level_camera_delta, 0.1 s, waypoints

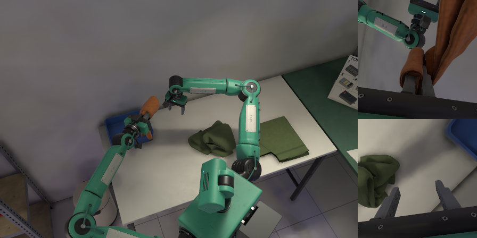R -25 1406 1103, 0 100 0, -91 0 41, 66. L -145 1167 914, 48 10 87, -87 16 46, 7. Base. Camera 1650, -1 80 60, 100 1 0

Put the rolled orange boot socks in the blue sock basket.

R500500500500500500500 L501498499508501515493 B500500500
